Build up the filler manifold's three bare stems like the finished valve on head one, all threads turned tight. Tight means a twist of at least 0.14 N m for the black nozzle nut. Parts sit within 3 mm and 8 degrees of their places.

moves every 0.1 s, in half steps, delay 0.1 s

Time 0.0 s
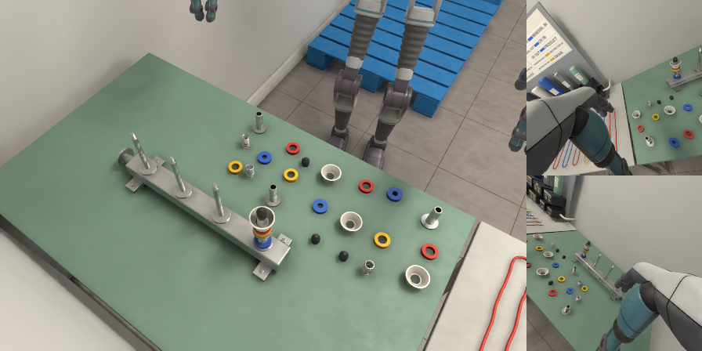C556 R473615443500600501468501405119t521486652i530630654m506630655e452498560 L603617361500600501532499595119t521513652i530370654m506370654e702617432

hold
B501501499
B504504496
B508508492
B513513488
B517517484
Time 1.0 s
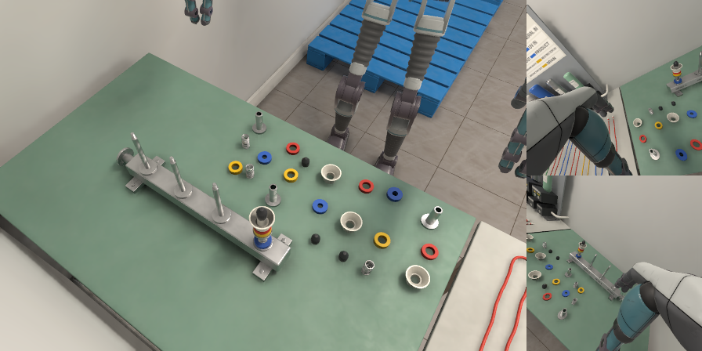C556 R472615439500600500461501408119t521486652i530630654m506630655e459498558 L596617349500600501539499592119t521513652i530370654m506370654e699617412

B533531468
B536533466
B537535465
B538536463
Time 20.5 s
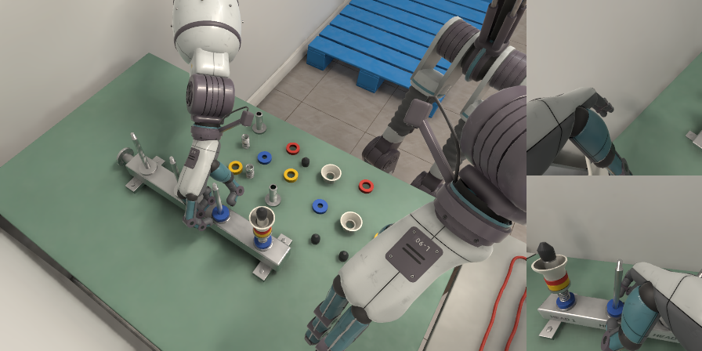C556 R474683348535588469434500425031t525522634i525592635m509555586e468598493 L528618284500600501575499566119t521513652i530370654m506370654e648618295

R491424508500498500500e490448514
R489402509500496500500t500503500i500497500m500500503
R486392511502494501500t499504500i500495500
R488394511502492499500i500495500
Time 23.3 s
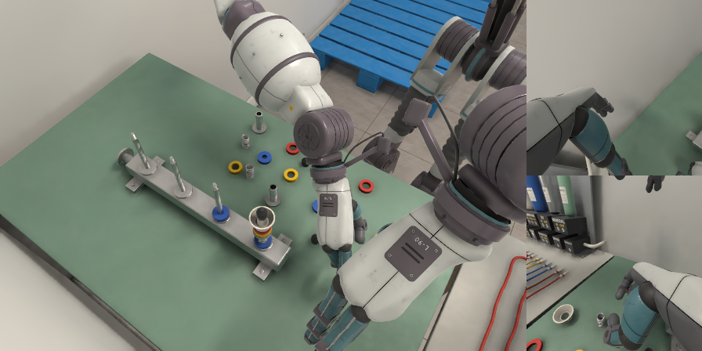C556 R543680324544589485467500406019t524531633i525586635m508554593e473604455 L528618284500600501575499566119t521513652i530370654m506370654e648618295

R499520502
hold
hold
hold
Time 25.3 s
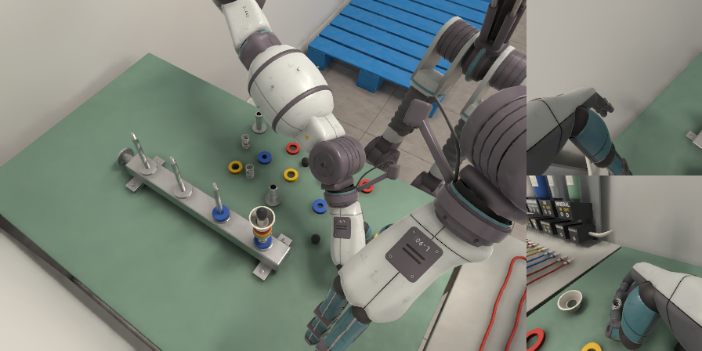C556 R551694322544588485468500405005t524538632i527574634m508554589e480616451 L528617284500600501575499566119t521513652i530370654m506370654e648617295

R500496500m500500496
R500480500t500506498m500500496
R498460501500502500500
R491434504i501493497m500500496e481460507
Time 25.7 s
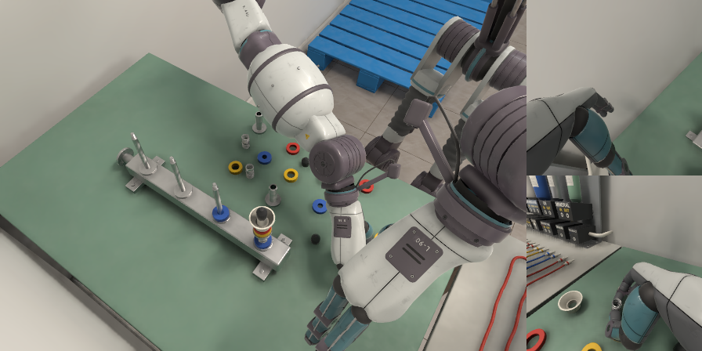C556 R551693322544589485468500405005t524538633i527574635m509554584e479615451 L528618284500600501575499566119t521513652i530370654m506370654e648618295

R481414507500504500500e474446511
R468404509500506500500e469438520
R458412517500506500500t501506498m500502498e469440528
R446416520500506500500e470440537
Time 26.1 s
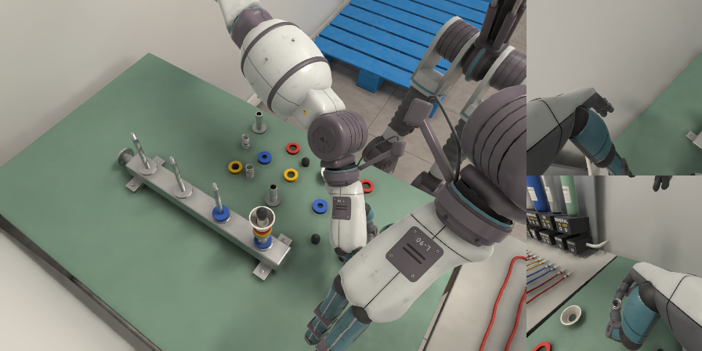C556 R548678323544588484465500406005t524539633i527574635m509554580e474606454 L528617284500600501575499566119t521513652i530370654m506370654e648617295

R437426523500506500500e473440544
R426434526501508498500e475442551
R418442530501508498500e477444558
R409450534500508500500e481448563
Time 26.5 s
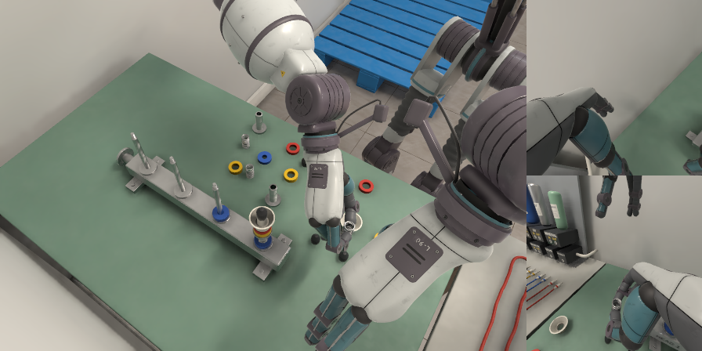C556 R536661327543589481461500408006t524539633i527574635m509556578e468593464 L528617284500600501575499566119t521513652i530370654m506370654e648618295

R403456534500508500500e485452564
R400462535500508500500e489456566
R399468537502508501500e492460562
R398472537502508501500e495464561
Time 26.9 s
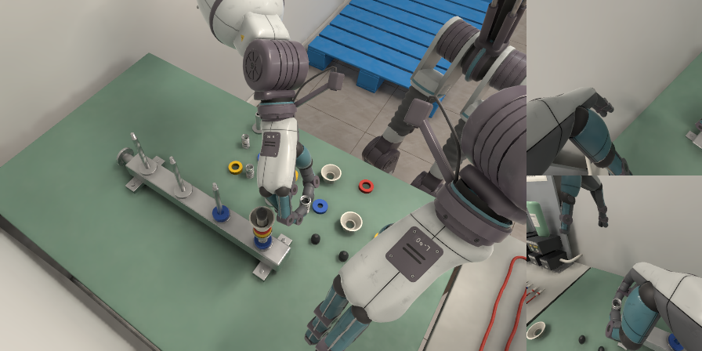C556 R513650335542588478454500411006t524539633i527574635m509556578e465583478 L528618284500600501575499566119t521513652i530370654m506370654e648617295

R398478537500508500500e498470558
R395484538500508500500e498476556
R395490538500508500500e502480551
R398500537500508500500e502486542
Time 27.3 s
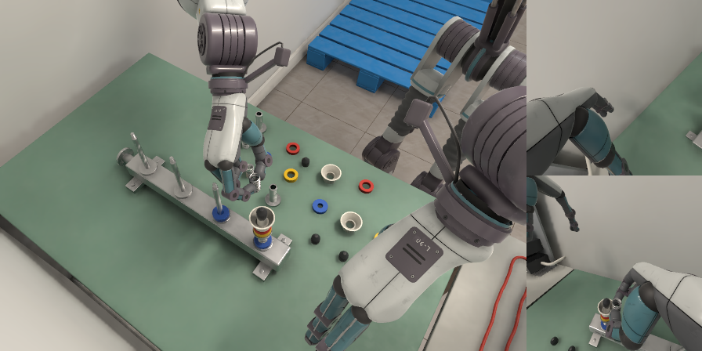C556 R491645343540588476449500414006t524539633i527574635m509556578e464576491 L528617284500600501575499566119t521513652i530370654m506370654e648617295

R404504535500506500500
R425514528502504501500
R449508516
R475504507
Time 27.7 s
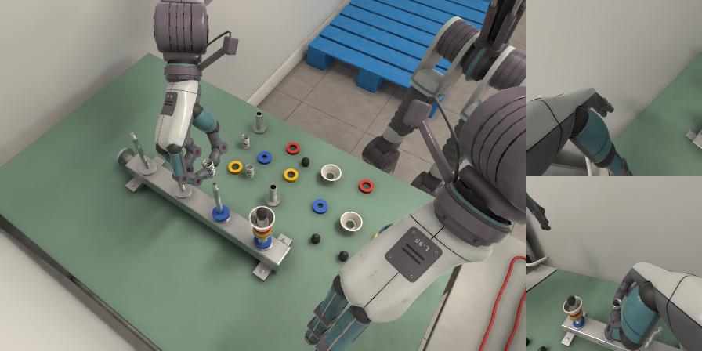C556 R472646350539588474445500417006t524539633i527574635m509556578e465575499 L528618284500600501575499566119t521513652i530370654m506370654e648618295

hold
hold
hold
R510502493
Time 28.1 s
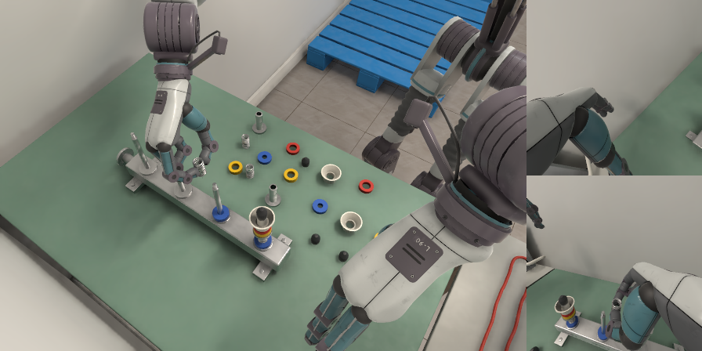C556 R468647351539589474445500417006t524539633i527574635m509556578e465575500 L528617284500600501575499566119t521513652i530370654m506370654e648618295

R523502486
R530504482
R530508482
R520514487e500502485
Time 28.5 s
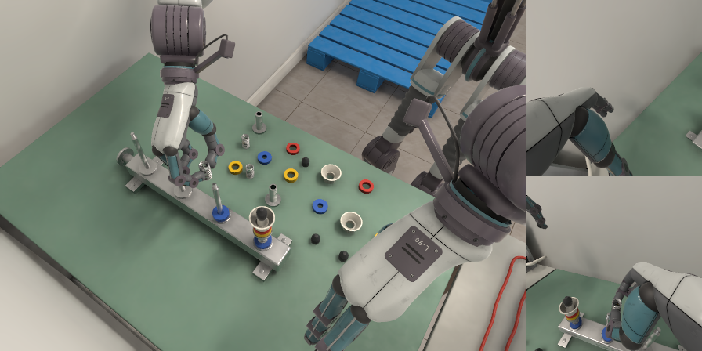C556 R471647349539589474444500417006t524539633i527574635m509556578e465576497 L528617284500600501575499566119t521513652i530370654m506370654e648618295

R507518496e500502492
R498520499e501506498
R499526502e501512498
R500520500e501510498
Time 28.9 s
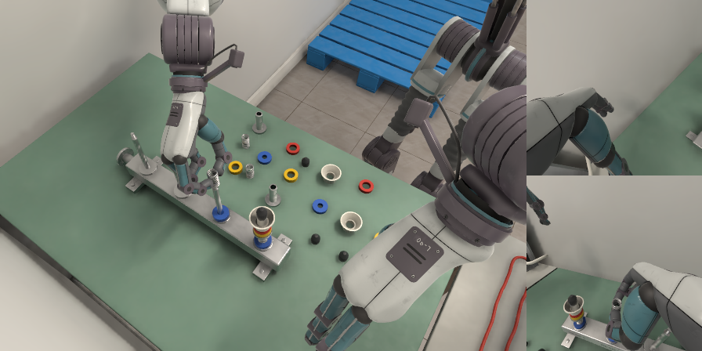C556 R474651347539589475445500417006t524539633i527574635m509556578e465577495 L528618284500600501575499566119t521513652i530370654m506370654e648617296

R500520500e501510498
R502536501t502506499e502516494
R500548500e502522492
R500564500e503528490
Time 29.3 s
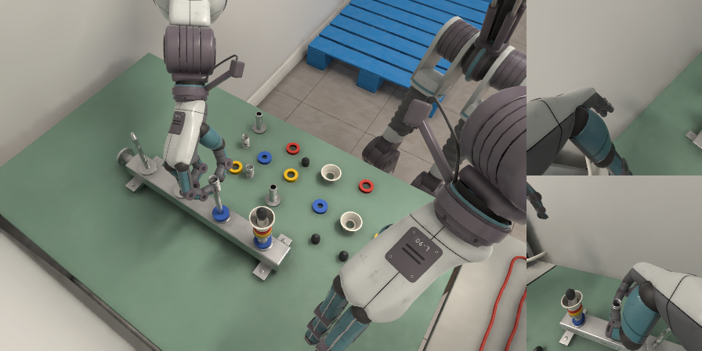C556 R474656347539589474445500417006t524538633i527574635m509556578e465579494 L528618284500600501575499566119t521513652i530370654m506370654e648617295

R500574500e503536488
R500568500e505534489
R500556500e505528491
R500538500e504520493
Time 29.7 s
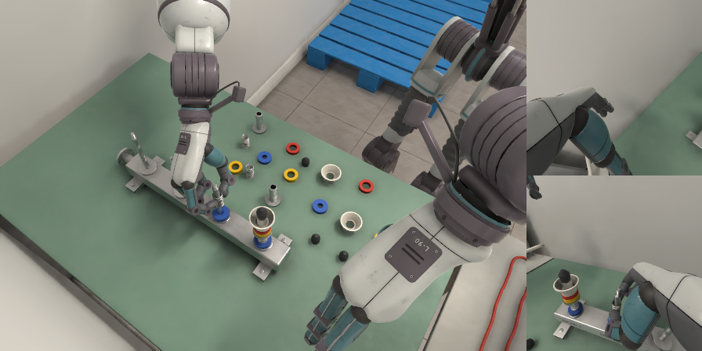C556 R474669347539589475445500417006t525538633i527574635m509556578e466586492 L528618284500600501575499566119t521513652i530370654m506370654e648618295

R500528500t501505498i501495497e502514494
R500514500t500502499i500498499
R500510500t500499500i500501500
hold
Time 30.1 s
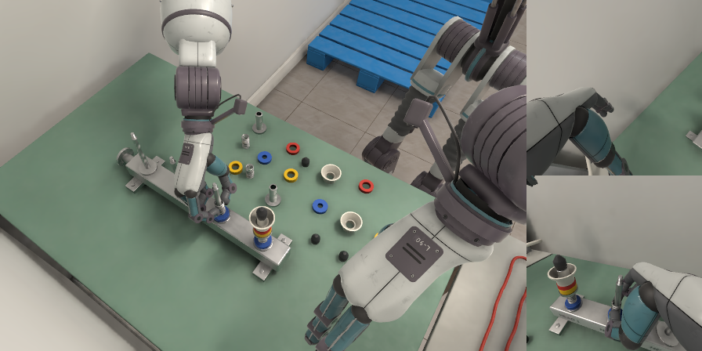C556 R474677347539589474445500417006t525538633i527574635m509556578e466589491 L528618284500600501575499566119t521513652i530370654m506370654e648618295

Rt500499500i500501500
Rt500499500i500501500
Rt500497500i499503500
Rt500493500i499509499m500499504
